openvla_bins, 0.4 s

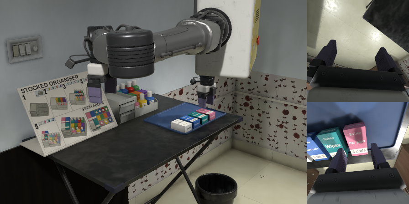R 267 8 1910, 1 95 33, 67 -25 70, 59. L -155 -25 1168, 1 94 33, 32 -31 89, 94. Base. Camera 1467, -1 -94 -33

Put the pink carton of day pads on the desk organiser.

127 134 130 128 128 128 160 128 128 128 128 128 128 255 128 128 128
